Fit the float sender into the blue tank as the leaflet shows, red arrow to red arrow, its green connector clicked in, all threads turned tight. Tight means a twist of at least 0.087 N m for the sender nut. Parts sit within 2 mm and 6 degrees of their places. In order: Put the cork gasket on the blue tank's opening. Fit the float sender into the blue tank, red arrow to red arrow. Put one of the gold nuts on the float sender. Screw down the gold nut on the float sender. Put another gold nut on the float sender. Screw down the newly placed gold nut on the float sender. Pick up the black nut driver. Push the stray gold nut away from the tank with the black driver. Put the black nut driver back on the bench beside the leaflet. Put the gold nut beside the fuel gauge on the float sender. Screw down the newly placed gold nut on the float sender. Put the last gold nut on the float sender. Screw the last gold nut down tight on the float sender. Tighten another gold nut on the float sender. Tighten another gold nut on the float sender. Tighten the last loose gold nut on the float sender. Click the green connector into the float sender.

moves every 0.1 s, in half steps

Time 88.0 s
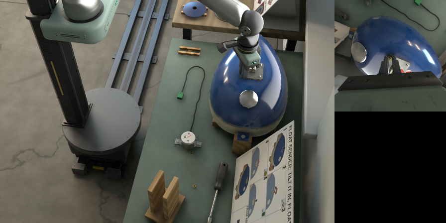C554 R556801509500600501475499597009e481720554

R500498500498516501500
hold
R500498500500500500500
R500498500500500500510
R500498500500504500505
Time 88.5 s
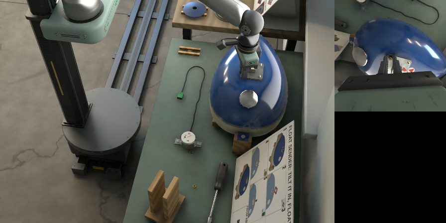C554 R556800509500600500482500598020e481720555

R500500500500498500500
R500502500500458500500
R499500498500414500500
R499500498500392500500
R500500500500388500500
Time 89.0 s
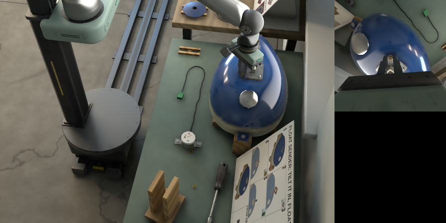C554 R556800509500600500434500575014e480720553

R500500500500386500500
R500500500500384500500
R500500500500386500500e487504477
R500500500501386502500
R499500498500386500500
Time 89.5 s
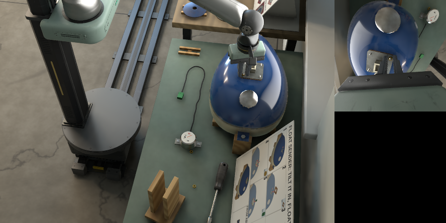C554 R556800509500600500403500475014e477721548

R500502500500386500500
R500500503500384500500
R500500500500384500500
R500500500500386500500
R500500500500386500500
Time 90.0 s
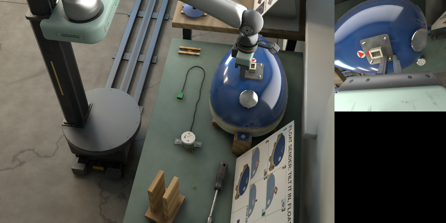C554 R556800509500600500479500402014e475722544

R500500500500386500500e489510480
R500500500500386500500
R500500500500386500500
R500500500500384500500
R500500500500384500500
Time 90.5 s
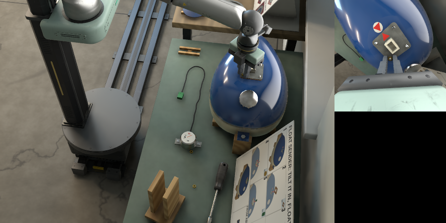C554 R556800509500600500578500438014e472725540

R500502500500386500500
R500502500500386500500e490514485
R500500500500388500500
R500498500500398500500
R501500502500414500500
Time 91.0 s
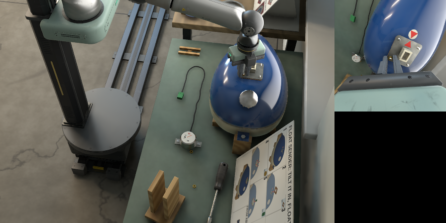C554 R556800509500600500593500538014e471728536

R500502500500440500500
R500500500500466500494
R500498500500492500500
R500500500500516500500
R500500500499552498500
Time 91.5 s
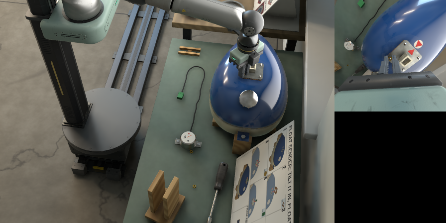C554 R556800509500600500581500559009e471728536

R500500500500586500497
R500500500500606500506e503494508
R500500500500612500500
R500500500500614500500
R500500500500616500500
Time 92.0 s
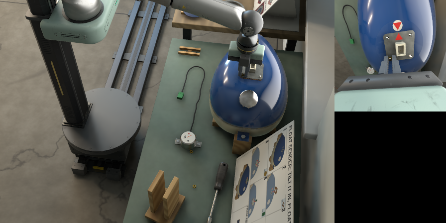C554 R556800509500600500594500466009e472726538

R500500500500616500500
R500500500500614500500
R500500500500614500500e509494508
R500498500501614502500
R502498499500616500500
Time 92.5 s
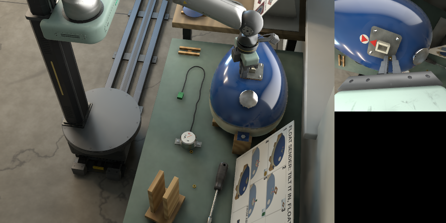C554 R556800509500600500512500401009e474723542

R502498499500614500500
R502498499500614500500
R502498499500614500500
R502498499500616500500
R502498499500616500500
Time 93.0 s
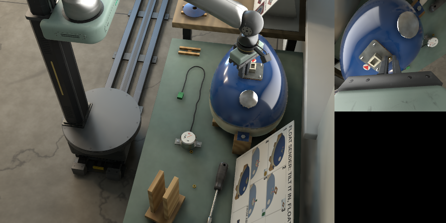C554 R556801509500600501416500445009e477721547

R502498499498614501500e506496513
R502498499498614501500
R502498499499614498500
R502498499499614498500
R500498500500616500500
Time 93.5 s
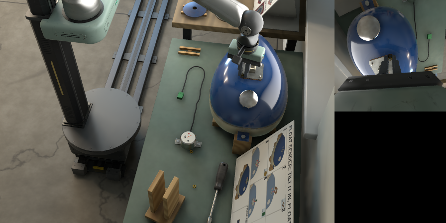C554 R556801509500600500413500550009e479720551

R500498500500614500500
R500498500498604501500
R500498500498588501500
R500498500500552500500
hold
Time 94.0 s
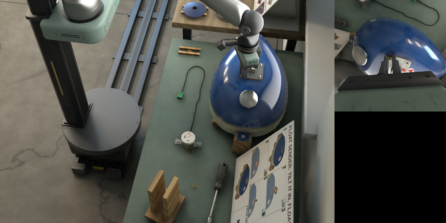C554 R556801509500600500481500598009e481720555

R500498500500502500500
hold
R500498500500500500510
R500498500500500500505
hold
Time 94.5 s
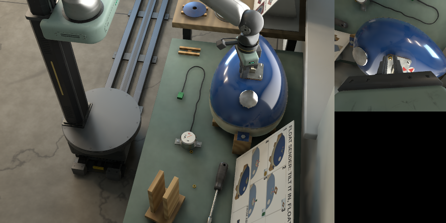C554 R556800509500600500482500598014e482720555

hold
R500500500
R500494500
R500486500
R499476498
R498468497
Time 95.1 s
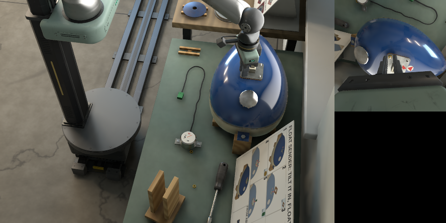C554 R556797509500600500482500598014e481719556

R488464489500496500500
R477466480500492503500e480482488
R460478463498484504500
R447496445498474507505
R437516427496462511500
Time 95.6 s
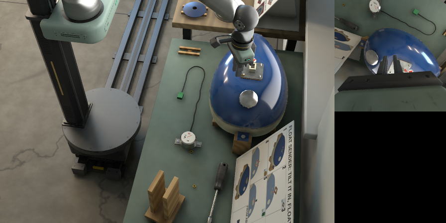C554 R547790500497600499470500595019e476715552

R432530414494450515500
R431542407490440516500
R434550407485434517500
R438554406482428516500
R443558405483424514500
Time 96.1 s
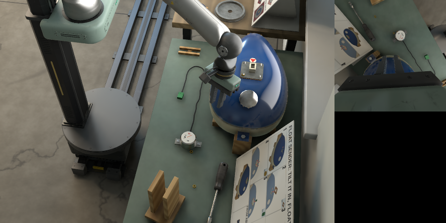C554 R529802475487598482422501562019e472719543

R448562406480426511500
R452564408478428507500e470506465
R459568410478430505500e465514459
R463572412480436503500e466526453
R469578420483444501500
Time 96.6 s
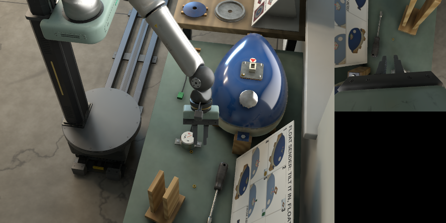C554 R516821449500591459400500499019e463723532

R474582426486454498500
R483576437489468496500
R491564453492480496500
R496546470496490498500
R498530481499496498500
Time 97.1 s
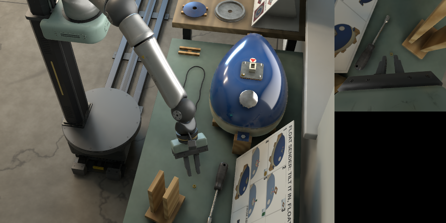C554 R512840434514587453404500472019e457739521

R501514492
R500504497
hold
hold
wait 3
R500502500
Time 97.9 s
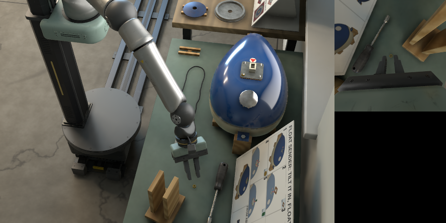C554 R512842433514587453404500471019e457741520

hold
hold
hold
R500506497500504500507
R501516494500510500500
R503530490500518500500
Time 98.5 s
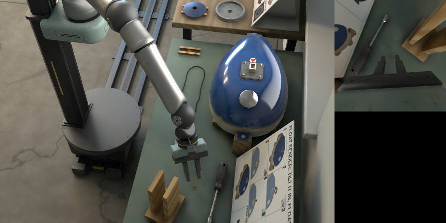C554 R512844432513587453403500475026e458744520

R504536486500522500500
R503536488500518500500
R501530489498512501500
R501520492
R502510496
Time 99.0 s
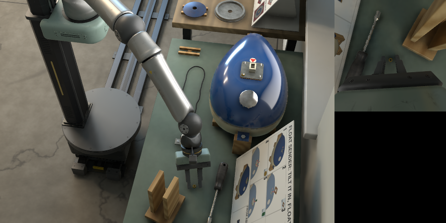C554 R512852429505587451401500488026e462757521

R499504498
R499504498
R499504498500500500480
hold
hold
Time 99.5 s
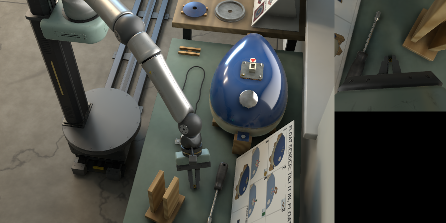C554 R512852429506587451401500488009e462758521

hold
hold
hold
R500498503
R499490508
R499472518500496500500
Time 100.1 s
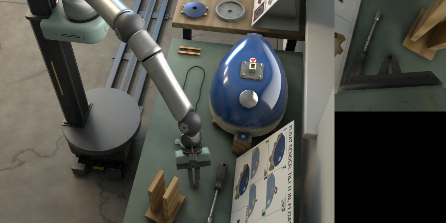C554 R512851430506587451401500488009e462755522

R501454530500492500500
R508438545500486500500
R514428560500480500500
R522424569500472500500
R528424577501464502500
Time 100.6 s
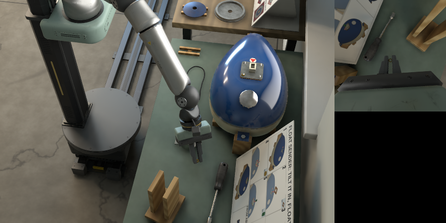C554 R516832445516587453405500468009e462729528

R536426581503458500500e462412520
R543428583502454499500e454424513
R546434584500452500500e453438509
R553436586501448502500e453450504
R556438586501446502500e452464497
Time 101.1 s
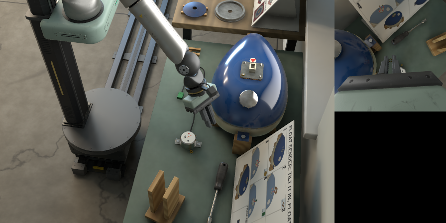C554 R529813469534587465429500429009e451709532

R557440588502446499500e453476492
R560444588502446499500e459488487
R561446587500448500500e469498484
R564450587500450500500e480506485
R564454587502452499500e496512488
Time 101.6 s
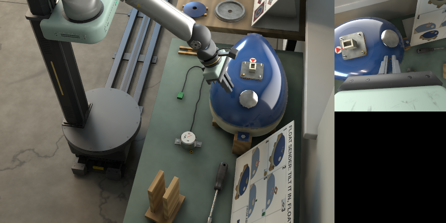C554 R545798494547587486472499404009e442705530

R568456586502456499500e509516493
R571462584500460500500
R574474577500466500500
R576484567502474499500
R569496552502484499500
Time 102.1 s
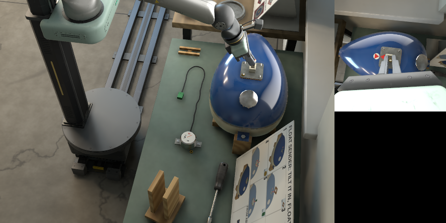C554 R565790515549587502504500400009e450711530

R557504539500490500500
R541506523500494500500
R526508510
R512506503
hold
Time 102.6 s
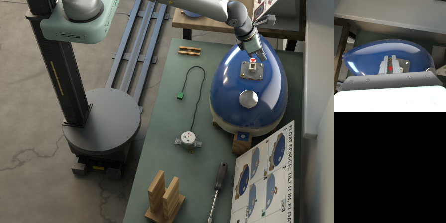C554 R574792520549587504508500400009e459716532

hold
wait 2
R500506500
R500512500
R500520500
R500526500
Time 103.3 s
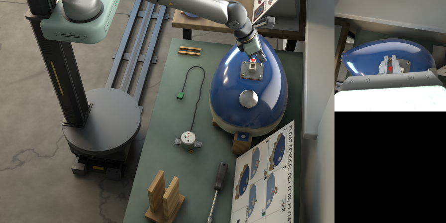C554 R573794520549587504507500400009e459717532

R500524500
R499516498
R499510498
R500508500
R500504500
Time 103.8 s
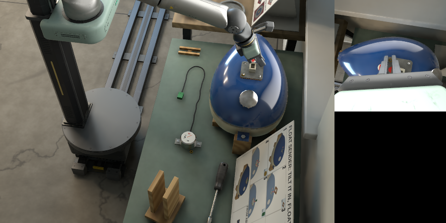C554 R573798520549587504507500400009e460719532

R500504500500502500500
R500504500500518500500
R500504497501540502500e517466538
R500504497500564503500
R499506498500582503500
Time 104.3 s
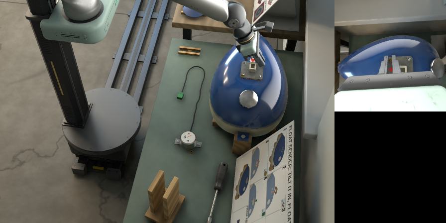C554 R573798520548587489478500402009e464711541

R498504497501590502500e560462605
R498504497502592499500
R498502497500592500500
R496502498500590500500
R496502498502580499500
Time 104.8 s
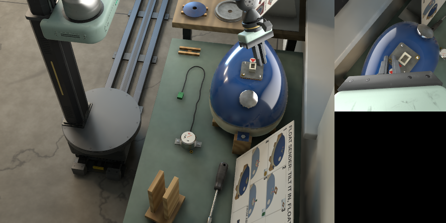C554 R573798519523587456412500453009e481709567

R497502500502568499500e543550525
R497502500500550500500
R498502501500530500500
R500502500500514500500
hold
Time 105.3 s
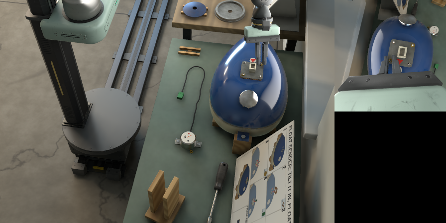C554 R572798519504587451400500492009e488718571

hold
R500502500502504499505
R500502500503500500500
R501504502512472503500
R502504503525440506500
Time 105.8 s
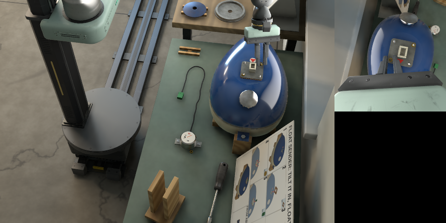C554 R572799519506589455401499484014e487717569

R501502502534420511500
R501504504536408517500
R501504504533404525500
R500502503528404529500
R500504503518404526500
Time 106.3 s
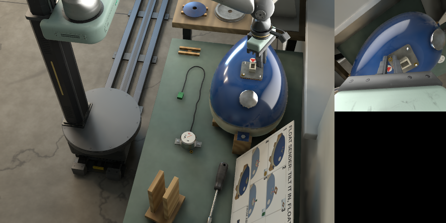C554 R573800520509599494447499415014e483727551

R497504500508402519500
R498502501500400510500
R498502501498400504500
R499500498498400501500
R500500500498400501500
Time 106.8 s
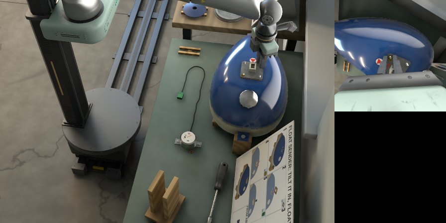C554 R572800520501600500539499408014e487738552

R500500500497400500500
R500498500499400498500e494502487
R500500500498400501500
R502502499498400501500
R500500500498400501500
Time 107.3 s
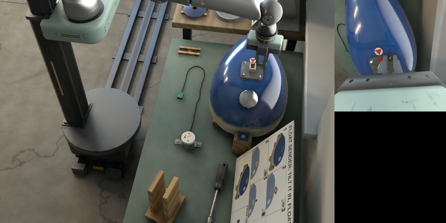C554 R572800520501600499598499480014e486739550

R500500500500400500500
R500500500499400498500
R500500500497402500500
R500500500498414501500
R501502502498430501500
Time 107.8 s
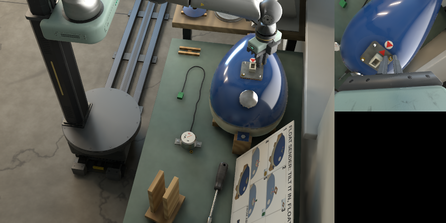C554 R572800520501600499575500566014e486740550

R500500500500450500500
R500498500500472500494
R501500502500494500500
R500500500500516500500
R500500500502554499500
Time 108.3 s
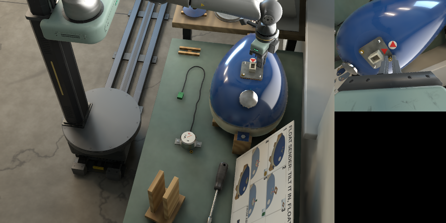C554 R572800520501600499561500579009e486740550

R500500500502588499500
R500500500502602499500
R500500500502606499500
R500500500503608500500e501504502
R500500500501608502500
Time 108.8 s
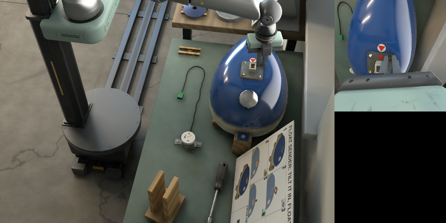C554 R572800520502600500600498496009e486739550

R500500500500608500500
R500500500502608499500
R500500500502610499500
R500500500502610499500
R500500500502608499500
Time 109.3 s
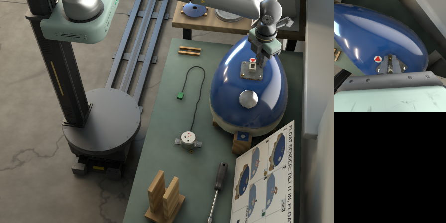C554 R572800520502600499546499411009e486737551

R500500500502608499500
R500500500503608500500
R500500500503608500500e502506503
R500500500500608500500
R500500500500608500500
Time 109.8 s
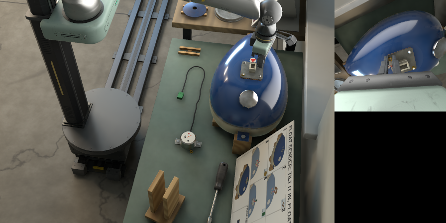C554 R572800520501600499447500415009e487737553

R500500500502610499500
R500500500502610499500
R500500500502608499500
R500500500502608499500
R500498500502608499500
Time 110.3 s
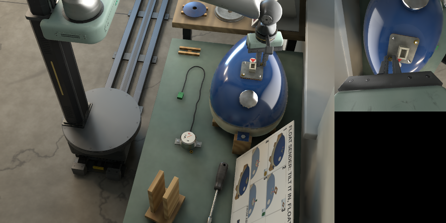C554 R572800520501600499400501504009e488736555

R500498500502608499500
R500498500502608499500e502500499
R500498500502608499500
R500498500502600499500
R500498500502588499500
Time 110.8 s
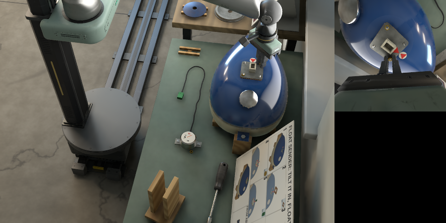C554 R572800520501600499451501587009e488736556

R500498500500552500500
R500498500500516500500
R500498500500502500500
hold
R500498500500500500505
